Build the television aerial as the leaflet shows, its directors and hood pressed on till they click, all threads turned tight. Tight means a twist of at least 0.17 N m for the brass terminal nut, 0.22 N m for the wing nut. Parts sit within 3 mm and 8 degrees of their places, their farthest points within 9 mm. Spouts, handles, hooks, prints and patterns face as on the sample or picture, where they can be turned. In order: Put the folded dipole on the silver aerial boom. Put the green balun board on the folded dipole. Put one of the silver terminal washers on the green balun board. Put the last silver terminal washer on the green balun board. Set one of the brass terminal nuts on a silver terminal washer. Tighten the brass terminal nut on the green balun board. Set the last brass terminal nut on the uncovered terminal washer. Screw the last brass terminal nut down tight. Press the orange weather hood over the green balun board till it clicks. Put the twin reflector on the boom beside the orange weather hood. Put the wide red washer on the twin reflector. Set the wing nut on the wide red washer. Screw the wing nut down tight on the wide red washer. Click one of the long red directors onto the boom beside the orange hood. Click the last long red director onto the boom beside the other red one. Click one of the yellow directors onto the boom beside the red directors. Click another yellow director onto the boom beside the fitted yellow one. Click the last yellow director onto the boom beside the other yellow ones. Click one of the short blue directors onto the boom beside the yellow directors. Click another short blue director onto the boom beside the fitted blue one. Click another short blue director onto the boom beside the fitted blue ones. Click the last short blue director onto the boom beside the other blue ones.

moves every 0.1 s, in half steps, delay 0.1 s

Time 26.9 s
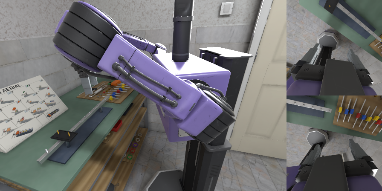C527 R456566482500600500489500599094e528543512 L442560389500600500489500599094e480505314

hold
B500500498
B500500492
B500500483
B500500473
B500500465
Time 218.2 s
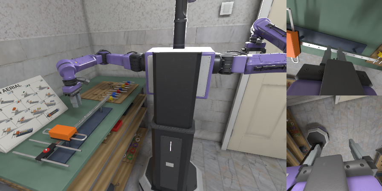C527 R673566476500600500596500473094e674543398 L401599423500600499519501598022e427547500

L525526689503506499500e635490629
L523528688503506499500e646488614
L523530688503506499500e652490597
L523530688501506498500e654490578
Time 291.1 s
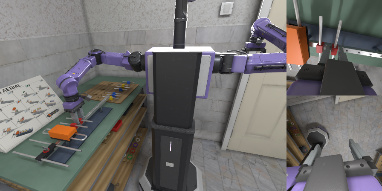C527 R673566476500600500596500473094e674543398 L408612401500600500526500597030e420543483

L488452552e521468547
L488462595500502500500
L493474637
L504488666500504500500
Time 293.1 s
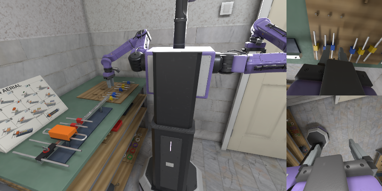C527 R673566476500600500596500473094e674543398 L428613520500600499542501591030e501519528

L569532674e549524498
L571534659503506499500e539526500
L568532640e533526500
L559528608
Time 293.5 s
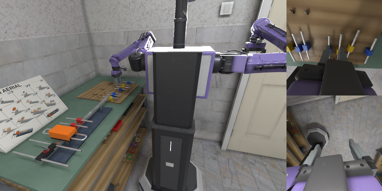C527 R673566476500600500596500473094e674543398 L438618545500600499545501589030e510523527

L546520578503502499500
L530512546
hold
hold
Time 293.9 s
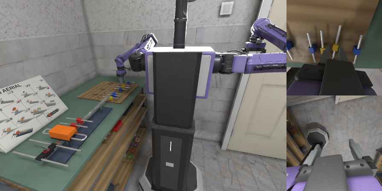C527 R673566476500600500596500473094e674543398 L445621557500600499546500589030e513526528

hold
hold
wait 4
L501508498
L501518498
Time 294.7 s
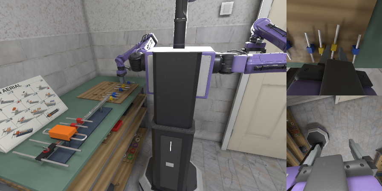C527 R673566476500600500596500473094e674543398 L446621558500600500546500589030e513526527

L501528498499500502500
L500532500
L500530500
L500526500e499518506
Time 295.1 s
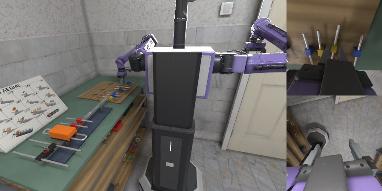C527 R673566476500600500596500473094e674543398 L446625558500600500546500589030e513528528

L500518500e500514504
L500512500e501510503
Le499506502
hold
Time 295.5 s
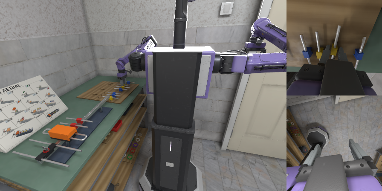C527 R673566476500600500596500473094e674543398 L446628558499600500546500589030e512530529

hold
L498500499502500501470
hold
hold
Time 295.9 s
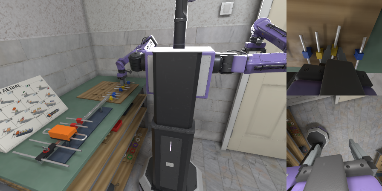C527 R673566476500600500596500473094e674543398 L446628558499600500546500589017e512531529

hold
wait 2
L500476500
L499454497
L492434494e506466487
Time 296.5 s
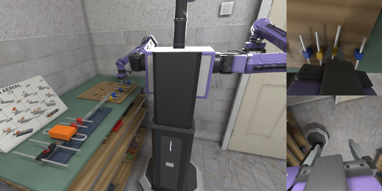C527 R673566476500600500596500473094e674543398 L446628558499600500546500589017e513530529

L480428482e499464488
L458430448498500499500e489464491
L438434409498498499500e475458491
L426442368498496499500e468458492
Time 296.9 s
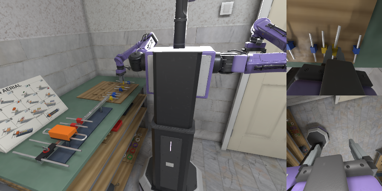C527 R673566476500600500596500473094e674543398 L443617555499600501546500589017e513525527

L425448341500494500500e462458492
L429454326500494500500e454464495
L435460317498492499500e446468498
L441464314498492499500e436474502
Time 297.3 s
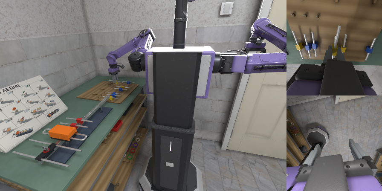C527 R673566476500600500596500473094e674543398 L432609534500600501544499590017e508518526

L445468311498490499500e422480502
L448474308498490499500e407484502
L449476306498490499500e390490501
L452480305497490501500e375496496
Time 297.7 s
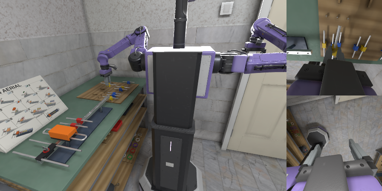C527 R673566476500600500596500473094e674543398 L423603505500600501540499592017e496514526

L454484304497490501500e361502488
L459488304497490501500e347508475
L461492303497490501500e338514460
L465498300497490501500e331522442
